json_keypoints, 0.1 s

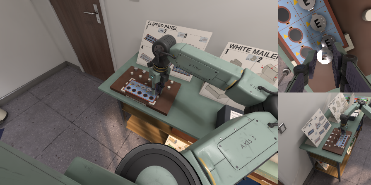R 623 76 73, 1 0 -100, 80 -60 1, 25. Base. Camera 228 27 517, 60 23 -77, 35 -94 0
{"arm": {"points": [622.4, 76.6, 193.2, 605.5, 89.7, 73.0, 641.0, 62.8, 73.3]}, "base": [0.0, 0.0, 0.000]}

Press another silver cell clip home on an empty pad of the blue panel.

{"arm": {"points": [601.9, 88.0, 192.2, 585.3, 92.9, 72.1, 618.5, 82.0, 72.2]}, "base": [-0.1, 0.0, 0.000]}
